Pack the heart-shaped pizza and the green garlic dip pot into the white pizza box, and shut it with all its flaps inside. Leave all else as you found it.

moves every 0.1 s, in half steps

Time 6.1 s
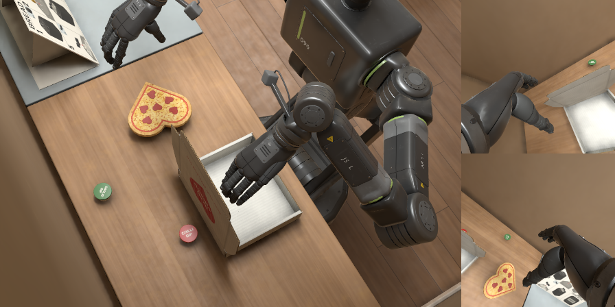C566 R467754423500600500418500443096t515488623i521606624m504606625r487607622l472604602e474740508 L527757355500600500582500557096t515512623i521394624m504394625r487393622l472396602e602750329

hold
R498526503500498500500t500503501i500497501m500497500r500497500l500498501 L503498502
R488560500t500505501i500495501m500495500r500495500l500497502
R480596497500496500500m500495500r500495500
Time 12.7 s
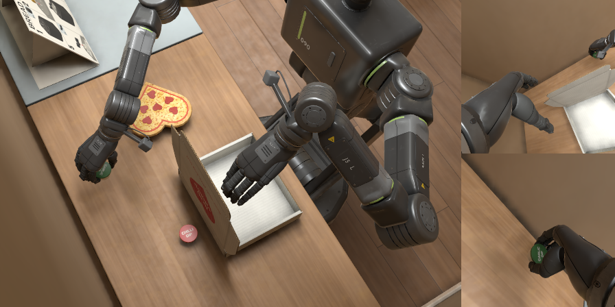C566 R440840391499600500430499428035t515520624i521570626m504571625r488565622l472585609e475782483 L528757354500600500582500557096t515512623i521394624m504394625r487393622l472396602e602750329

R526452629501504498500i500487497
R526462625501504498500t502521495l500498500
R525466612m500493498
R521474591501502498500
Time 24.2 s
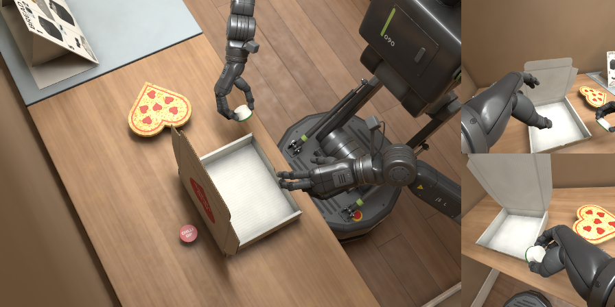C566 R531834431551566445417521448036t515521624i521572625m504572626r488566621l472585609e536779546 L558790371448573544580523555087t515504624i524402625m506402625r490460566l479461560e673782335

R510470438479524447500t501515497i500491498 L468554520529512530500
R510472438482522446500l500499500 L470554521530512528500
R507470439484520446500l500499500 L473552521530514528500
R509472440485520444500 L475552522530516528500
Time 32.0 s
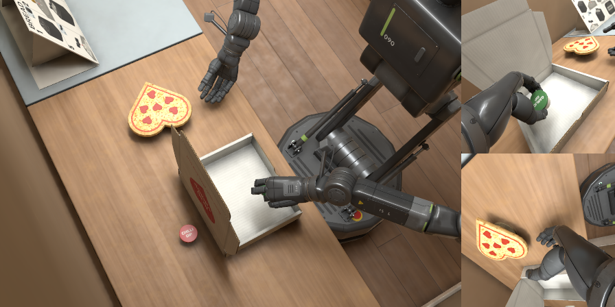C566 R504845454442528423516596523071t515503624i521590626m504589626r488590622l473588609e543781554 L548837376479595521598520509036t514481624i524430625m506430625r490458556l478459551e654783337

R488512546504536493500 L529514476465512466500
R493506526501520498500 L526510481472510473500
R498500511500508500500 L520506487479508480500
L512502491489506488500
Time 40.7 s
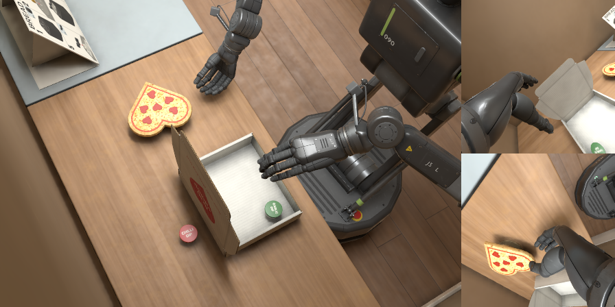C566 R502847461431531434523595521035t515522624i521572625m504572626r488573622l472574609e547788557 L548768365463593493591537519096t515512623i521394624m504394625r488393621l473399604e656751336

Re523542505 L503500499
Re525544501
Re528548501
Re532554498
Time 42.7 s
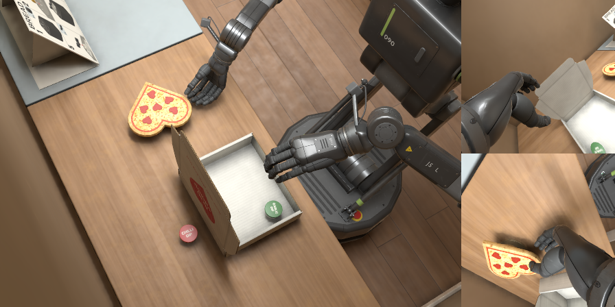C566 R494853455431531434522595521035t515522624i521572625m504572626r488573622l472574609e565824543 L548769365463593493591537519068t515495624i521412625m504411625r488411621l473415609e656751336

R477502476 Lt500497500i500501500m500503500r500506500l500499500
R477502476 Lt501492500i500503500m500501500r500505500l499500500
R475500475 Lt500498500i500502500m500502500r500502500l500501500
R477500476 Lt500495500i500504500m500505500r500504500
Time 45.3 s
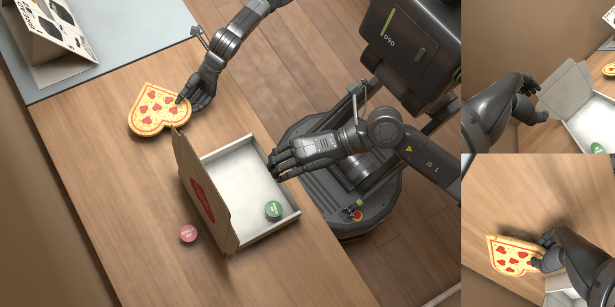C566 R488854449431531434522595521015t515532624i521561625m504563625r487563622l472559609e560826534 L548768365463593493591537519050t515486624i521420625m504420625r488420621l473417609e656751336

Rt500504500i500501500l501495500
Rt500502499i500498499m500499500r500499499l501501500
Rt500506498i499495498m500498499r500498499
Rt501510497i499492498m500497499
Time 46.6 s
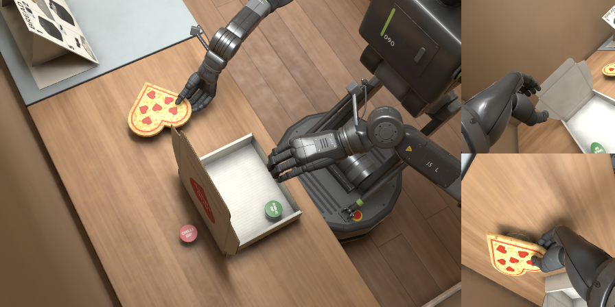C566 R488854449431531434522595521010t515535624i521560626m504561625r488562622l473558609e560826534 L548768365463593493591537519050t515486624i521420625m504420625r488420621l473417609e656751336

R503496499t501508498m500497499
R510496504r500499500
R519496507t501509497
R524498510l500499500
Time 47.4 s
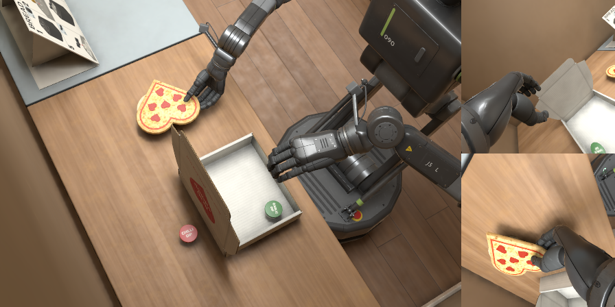C566 R494853451431531434522595521009t515535624i521559625m504560625r488561622l472557609e564826538 L548768365463593493591537519050t515486624i521420625m504420625r488420621l473417609e656751336

R508498503
hold
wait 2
Rt500507498i500495499r500499500l500499500
Rt500502500i500498500m500499500l500499500
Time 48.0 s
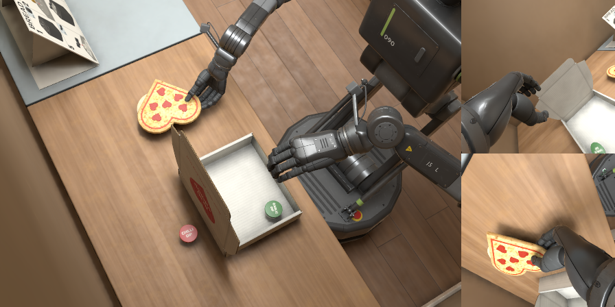C566 R495853451431531434522595521009t515535624i521559625m504560625r488561622l472557610e564826539 L548768365463593493591537519050t515486624i521420625m504420625r488420621l473417609e656751336

Rt500499500i500501500m500501500r500501500l500501500
Rt500499500m500502500r500502500l500502500
Rt500498500i500502500m500502500r500503500l500503500
Rt500498500i500502500m500502500r500503500l501503500
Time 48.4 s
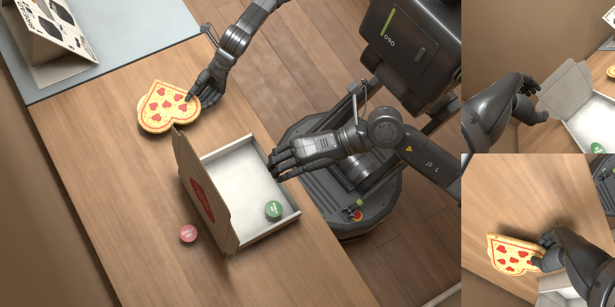C566 R495853451431531434522595521013t515533624i521562626m504562625r487563622l472559610e564826539 L548768365463593493591537519050t515486624i521420625m504420625r488420621l473417609e656751336

Rt500494500i500505500m500505500r500505500l500507500
Rt500490500i500510499m500510500r500508500l501511500
Rm500508500r500506500
Ri500505500m500504500l500508499
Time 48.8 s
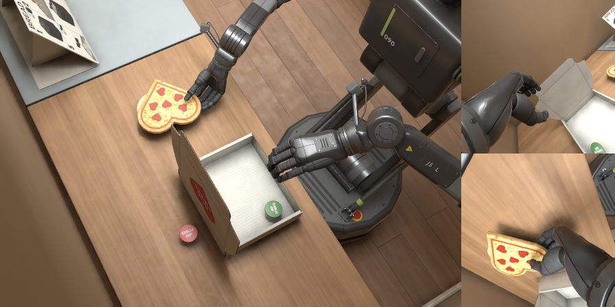C566 R495853451431531434522595521031t515525624i521571625m504571625r487571622l473569610e564826539 L548768365463593493591537519050t515486624i521420625m504420625r488420621l473417609e656751336

Rl500505499
Ri500499500
hold
hold
R500498500
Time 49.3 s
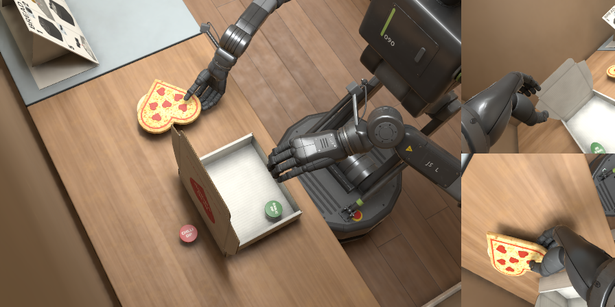C566 R495853451431531434522595521034t515523624i521571625m504572625r487572622l473574609e564826539 L548768365463593493591537519050t515486624i521420625m504420625r488420621l473417609e656751336

R490498501
R479498503
R474498505
R474498505
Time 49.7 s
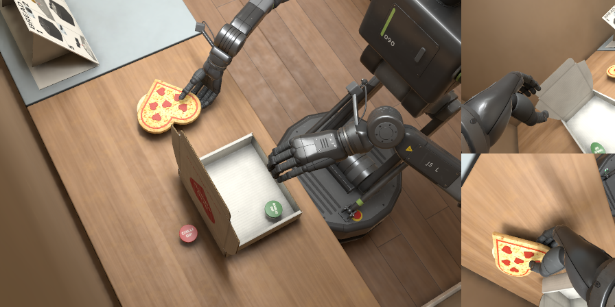C566 R491853452431531434522595521034t515523624i521571625m504572625r487572622l473574609e563825538 L548768365463593493591537519050t515486624i521420625m504420625r488420621l473417609e656751336

R474498505
R476498504
R485498502
hold
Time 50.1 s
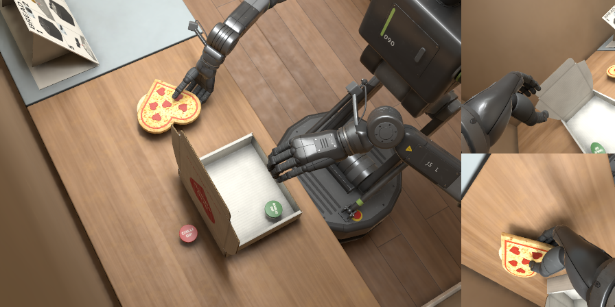C566 R486853452431531434522595521034t515523624i521571625m504572625r487572622l473574609e560824537 L548768365463593493591537519050t515486624i521420625m504420625r488420621l473417609e656751336

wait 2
R502498501t500505500i500496500m500495500r500494500l500495500
hold
Rt500505500i500496500m500495500r500494500l500495500
Rt500504500i500496500m500495500r500494500l500495500
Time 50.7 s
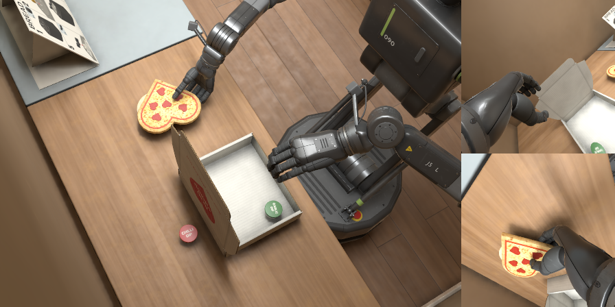C566 R486853453431531434522595521025t515527624i521567625m504567625r487566622l473569609e560824537 L548768365463593493591537519050t515486624i521420625m504420625r488420621l473417609e656751336

Rt500504500i500496500m500495500r500494500l500495500
Rt500504500i500496500m500495500r500494499l500501500
Rt500504500i500496500m500495500r500500499l500502500
Rt500504500i500496500m500495500
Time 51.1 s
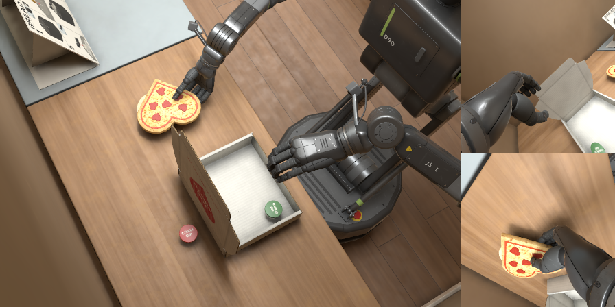C566 R486854453431531434522595521015t515532624i521562625m504561626r487562622l472568609e560824537 L548768365463593493591537519050t515486624i521420625m504420625r488420621l473417609e656751336

Rt500499500i500496500m500499500
Rt500501500i500499500m500498499
Rt500507498i500498499m500497498
Rt501513496i500495498m500495498r500499500
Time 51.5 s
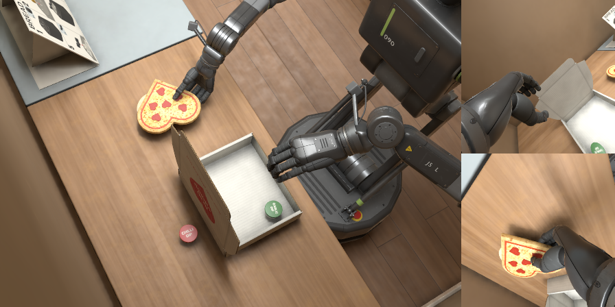C566 R486854453431531434522595521012t515533624i521561625m504561626r487563621l472568609e560824537 L548768365463593493591537519050t515486624i521420625m504420625r488420621l473417609e656751336

Rt501515495i499492497l500499500
Rt501512496m500494498r500498499
Rm501493497r501497499
hold
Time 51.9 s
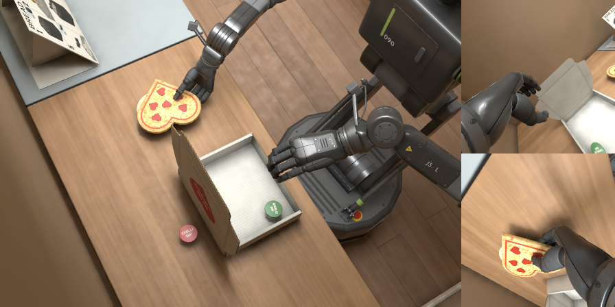C566 R486854453431531434522595521009t515536624i520560625m504560625r488562621l472567609e560824537 L548768365463593493591537519050t515486624i521420625m504420625r488420621l473417609e656751336

Rr500499500
Rm500495498
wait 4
R502496501499500502500
R502492501494500506500
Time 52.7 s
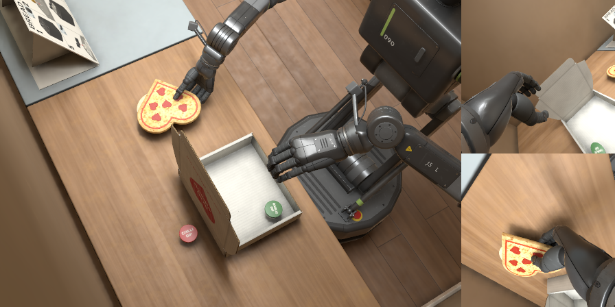C566 R486853453431530434522595521009t515536624i520560625m504560625r487562621l472567609e561824537 L548768365463593493591537519050t515486624i521420625m504420625r488420621l473417609e656751336

R502488501489500510500r500498499
R504484500486500515500
R504482500484500518500
R503478499480500521500
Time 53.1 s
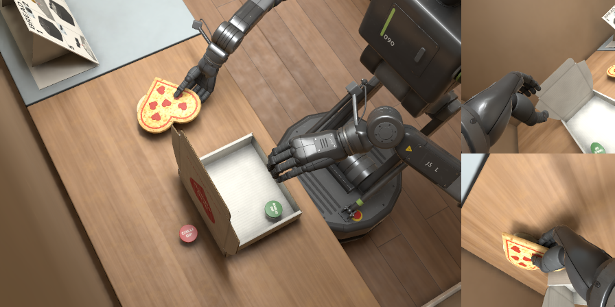C566 R486850452429516432512599511008t515535624i520559624m504559625r487560620l472567609e564825540 L548768365463593493591537519050t515486624i521420625m504420625r488420621l473417609e656751336

R502476501475500525500i500495499r500501501
R502474501473500528500
R502474501473500528500
R503472499474500526500r500499500
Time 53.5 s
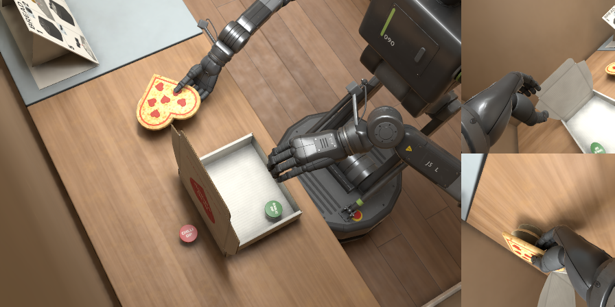C566 R486845452428491431494600494009t515535624i521559625m504559625r487561621l472567609e573828543 L548768365463593493591537519050t515486624i521420625m504420625r488420621l473417609e656751336

R503474499479500522500e540520497
R502476501481500519500e541524488
R500472500486500515500e534524483
R503464499491500511500e525518483
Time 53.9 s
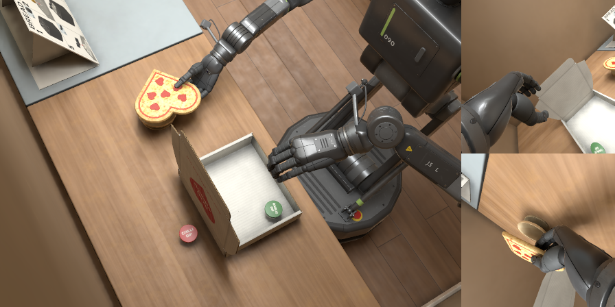C566 R486839453430475433482597483009t515535624i521559625m504559625r487560621l472567609e580832542 L548768365463593493591537519050t515486624i521420625m504420625r488420621l473417609e656751336

R514460492494496506500e513508494
R532466482496488502500e505496510
R551478475499482502500e500488523
R562480468499478502500
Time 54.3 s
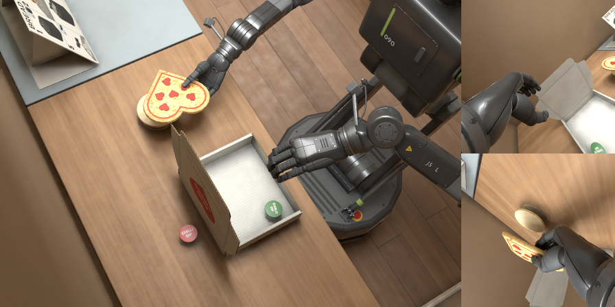C566 R494834449436473428482596480009t515535624i521559625m504559625r487560621l472567609e581832543 L548768365463593493591537519050t515486624i521420625m504420625r488420621l473417609e656751336

R565482467499476502500
R557484469500478500500
R545488476500482500500
R536490480500486500500
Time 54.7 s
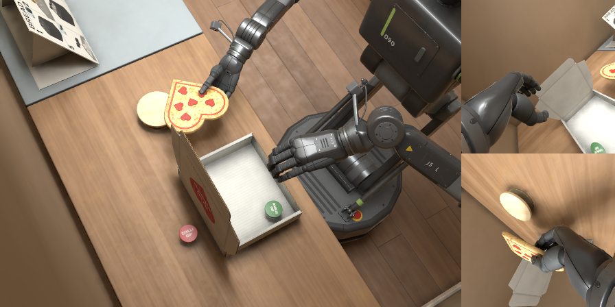C566 R504831443447473420485596477009t515535624i521559625m504559625r487560621l472567609e580829547 L548768365463593493591537519050t515486624i521420625m504420625r488420621l473417609e656751336

R525492487499490502500
hold
hold
hold
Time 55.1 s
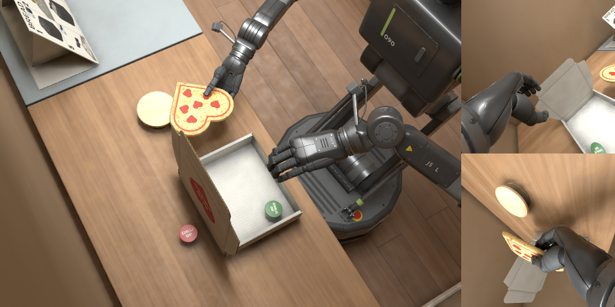C566 R507831442450473418486596477009t515535624i521559625m504559625r487560621l472567609e580828549 L548768365463593493591537519050t515486624i521420625m504420625r488420621l473417609e656751336

hold
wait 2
R500496500
hold
R500496500
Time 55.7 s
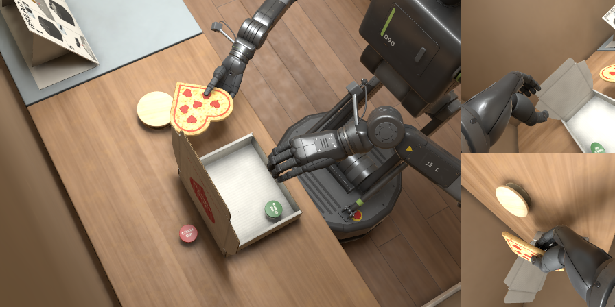C566 R507831442450473418486596477009t515535624i521559625m504559625r487560621l472567609e579828549 L548768365463593493591537519050t515486624i521420625m504420625r488420621l473417609e656751336

Rt499511496m500497499r500499500
hold
R502496497
R508496486501496498500
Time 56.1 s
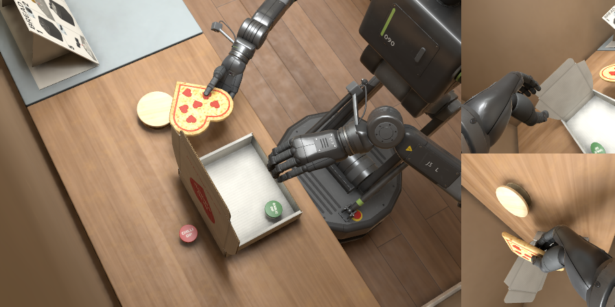C566 R506831441450473418486596477009t515535624i521559625m504559625r487560621l472567609e579828548 L548768365463593493591537519050t515486624i521420625m504420625r488420621l473417609e656751336

R515496472504492498500
R520496456507486500500
R525496445508484498500
R530498434511480497500
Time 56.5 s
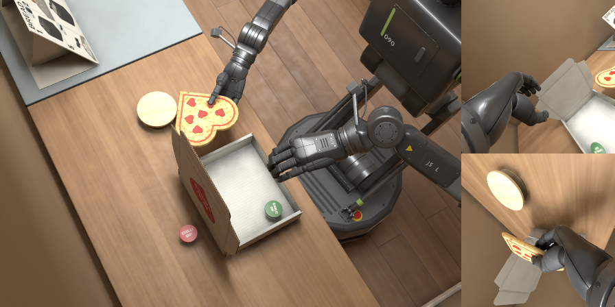C566 R510831434456477413489597480009t515535624i521559625m504559625r487560621l472567609e575828545 L548768365463593493591537519050t515486624i521420625m504420625r488420621l473417609e656751336

R533498424512478496500
R535496418512476496500e447498446
R536496416514474497500
R538494416514474497500
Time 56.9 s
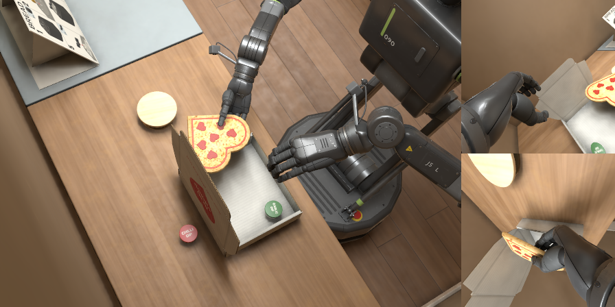C566 R517831417470486406494599487009t515535624i521559625m504559625r487560621l472567609e565828534 L548768365463593493591537519050t515486624i521420625m504420625r488420621l473417609e656750336

R538496416514476497500
R538494416512476496500
R537496417512476496500
R531500423514478497500
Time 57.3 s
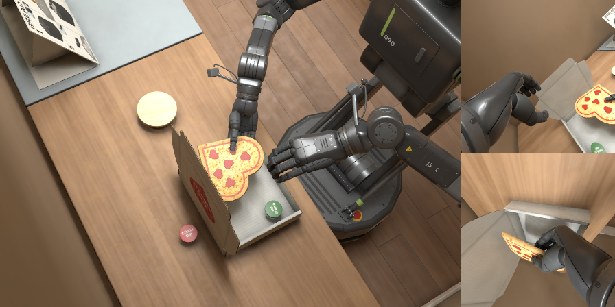C566 R525831400486496401498600496009t515535624i521559625m504559625r487560621l472567609e557828518 L548768365463593493591537519050t515486624i521420625m504420625r488420621l473417609e656751336

R526508431518480497500
R515518446523486498500
R505530458525494497500t501511496r500498500
R496538469527498498500
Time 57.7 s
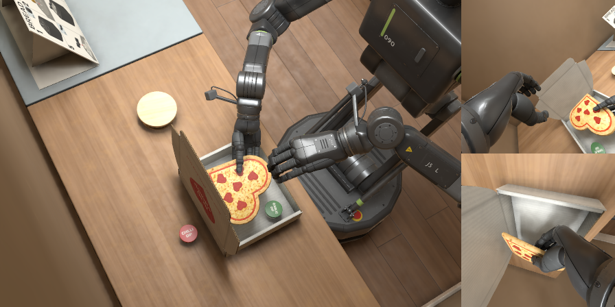C566 R528836388496511401500599511009t515535624i521559625m504559625r487559621l472567609e552826504 L548768365463593493591537519050t515486624i521420625m504420625r488420621l473417609e656750336

R491540476527500498500
R492536486524500499500
R498534496522500499500
R500530507519500500500r501498499
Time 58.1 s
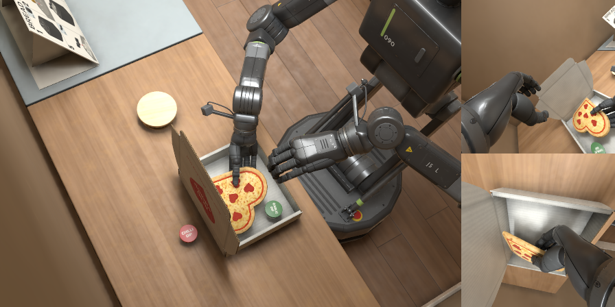C566 R527845384496528404501596528008t515535624i521559625m504559625r487559622l472567609e549823496 L548768365463593493591537519050t515486624i521420625m504420625r488420621l473417609e656750336

R500526514516500501500
R499524516514500500500
R499524516514500500500
R502522513517500499500
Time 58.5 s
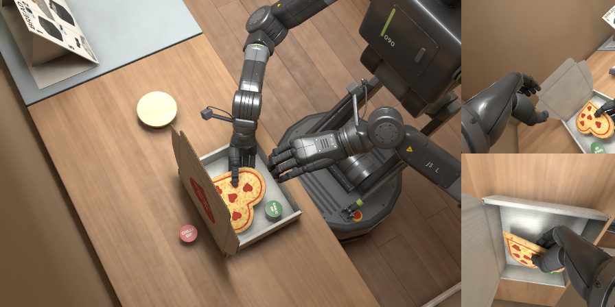C566 R527851387496538408501592538008t515536623i521560625m504559625r488558621l472567609e549822494 L548768365463593493591537519050t515486624i521420625m504420625r488420621l473417609e656750336

R503520511517500499500t499510497i500493497m500496499
R502514508514500500500
R502512508512500500500
R501506506
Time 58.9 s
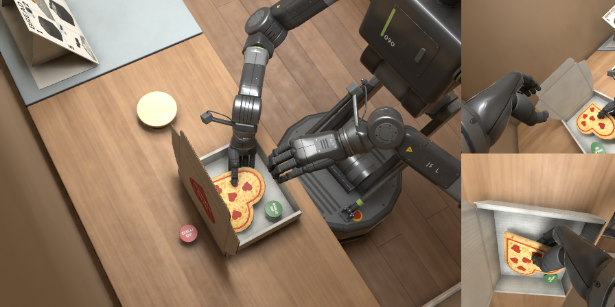C566 R527855389496548412502588548007t515538623i521561625m504560626r488559622l472567609e548821492 L548768365463593493591537519050t515486624i521420625m504420625r488420621l473417609e656750336

Rt499507498
hold
hold
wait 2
R502498504
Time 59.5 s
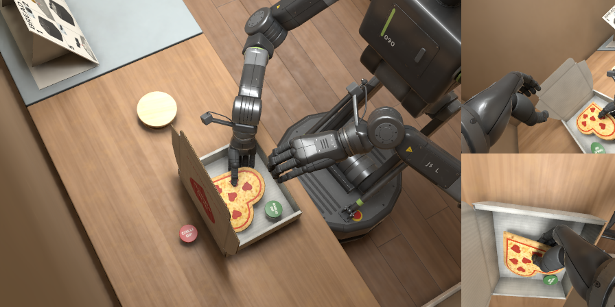C566 R527855389497548413502588548007t515538623i521560625m504559626r488559622l472567609e548821492 L548768365463593493591537519050t515486624i521420625m504420625r488420621l473417609e656750336

hold
hold
hold
R501498498508500498500t500503499i500496499m500498499r500498499
R501498494517500499500t500499500i500501500m500499500r500499500
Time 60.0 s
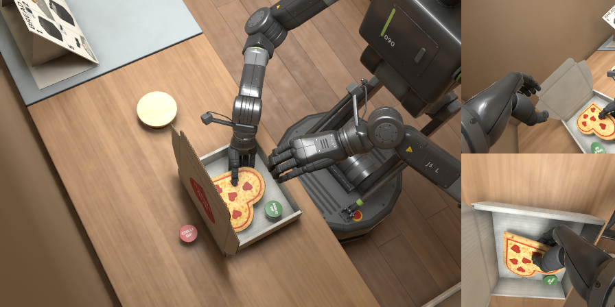C566 R527856389497550413502587550007t515538623i521561625m503560626r488559622l472567609e548821491 L548768365463593493591537519050t515486624i521420625m504420625r488420621l473417609e656750336

R501498491524500499500m500501500r500501500l500501500
R500502493529500499500t500498500i500501500m500502500r500502500l500502500
R501500494529500499500t500498500i500501500m500502500r500502500l500503500
R500500496531500500500t500497500i500502500m500503500r500502499l500503500
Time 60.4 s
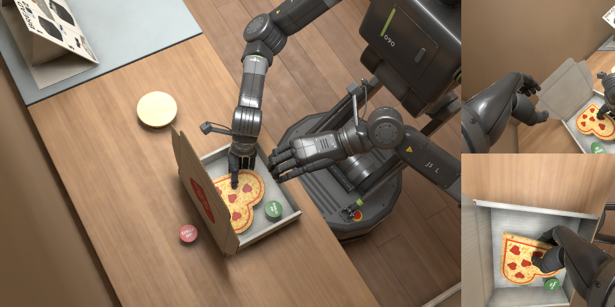C566 R527856387497564424503576564013t515535623i521564626m503562626r488562622l472570609e546816482 L548768365463593493591537519050t515486624i521420625m504420625r488420621l473417609e656750336

R502500501529500499500t500490501i500508500m500509500r500509500l500507500e487460452
R501498503527500498500t500482501i500515499m500514499r500510500l499512500e484454457
R501498506524500499500t500474500i500522498m501514499r500514500l500521499
R502496508522500499500t500485500i500515499m501512499r500512500l501515499e491468469
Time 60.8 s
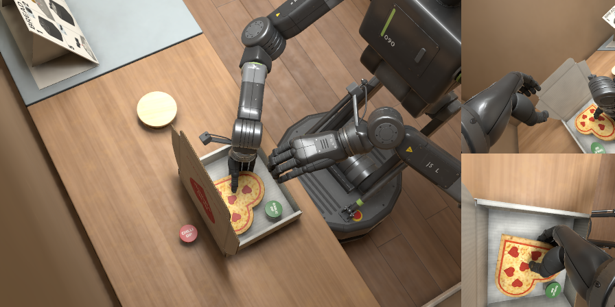C566 R527857388498577437503563577045t515517624i521579625m504575625r488573622l471585609e544808473 L548768365463593493591537519050t515486624i521420625m504420625r488420621l473417609e656750336

R502494513516500501500t500494500i500504500r500511499l502506499
R499494516512500500500i500501501r500507499l501499500e488478493
R500494519507500500500i500500501l500495501e488484504
R500490519t500501500i500499501l500494501e485486512
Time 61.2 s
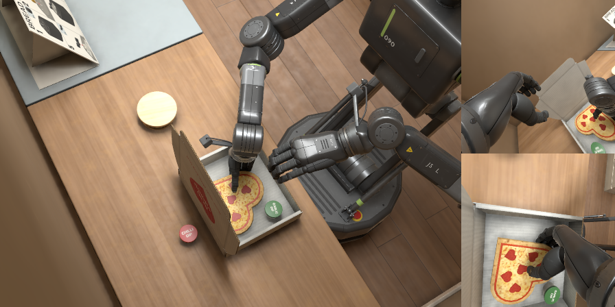C566 R527857391497583444503556583056t515511624i521583625m504582625r487585621l473590609e542804472 L548768365463593493591537519050t515486624i521420625m504420625r488420621l473417609e656750336

R502472515
R500446507498500499500r500499500
R501424503489500498500r500497501l500499500
R500416504481500500500
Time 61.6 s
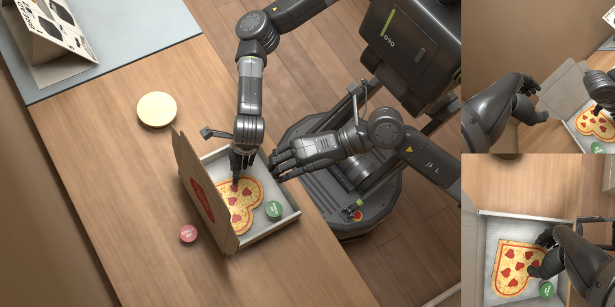C566 R527848392498582442503558582056t515512624i521582626m504582625r487584621l473585609e539801474 L548768365463593493591537519050t515486624i521420625m504420625r488420621l473417609e656751336

R500416504474500500500
R501422506473500502500
R501436506476500501500
R500452504481500500500
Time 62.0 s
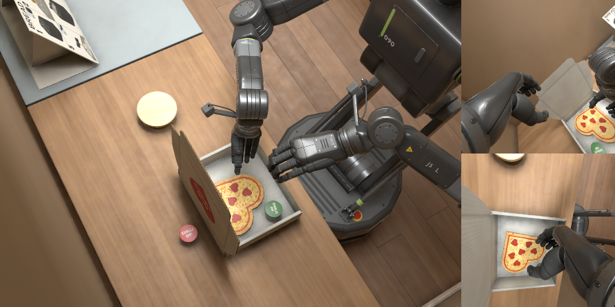C566 R527832392496570429503571570055t515512624i521582626m504582625r488582622l473585609e535799482 L548768365463593493591537519050t515486624i521420625m504420625r488420621l473417609e656751336

R501472503
hold
hold
hold
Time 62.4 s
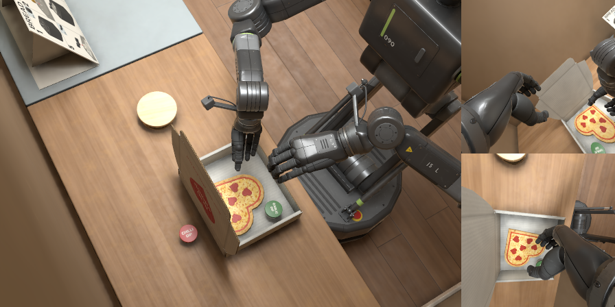C566 R527829392497567426503574567055t515512624i521582626m504582625r488582622l473585609e534799483 L548768365463593493591537519050t515486624i521420625m504420625r488420621l473417609e656751336

hold
R502498501498500499500
R503500499497502498500
R504500498493506496500
R507500493489512491500e499504509
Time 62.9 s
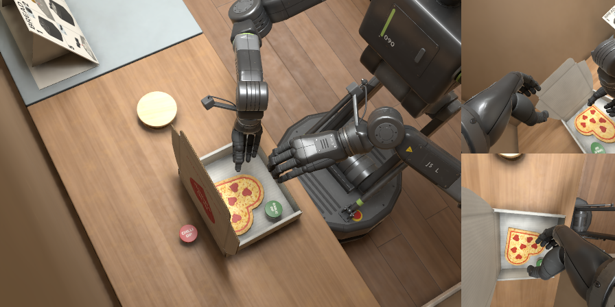C566 R527829392496565424506576565055t515512624i521582626m504582625r488582622l473585609e534799484 L548768365463593493591537519050t515486624i521420625m504420625r488420621l473417609e656751336

R511498490484520483500e498502515
R516498486480526478500e496502518
R518498486476530471500e497504524
R519496484474536465500e496504528
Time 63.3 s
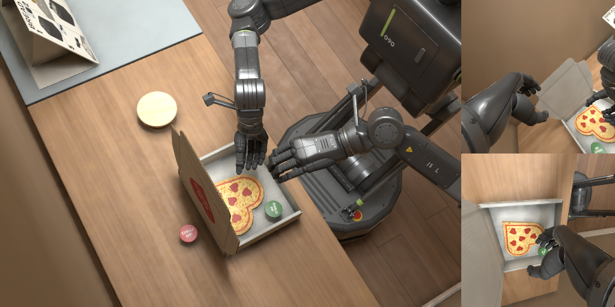C566 R530829388491555417530581550055t515512624i521582626m504582625r488582622l473585609e534800487 L548768365463593493591537519050t515486624i521420625m504420625r488420621l473417609e656751336

R522492483473542457500e494504532
R524488484471546449500e495504535
R526484485471550440500e495504539
R525476487472554431500e495502542
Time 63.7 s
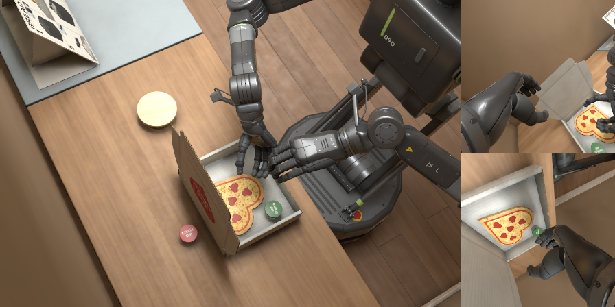C566 R534826384480543412570569518055t515512624i521582626m504582625r487582622l473585609e533800494 L548768365463593493591537519050t515486624i521420625m504420625r488420621l473417609e656750336

R520474491473558422500e496504545
R516466493476560414500e498502548
R510460499476562405500e498502548
R502456501478562399500e500500549
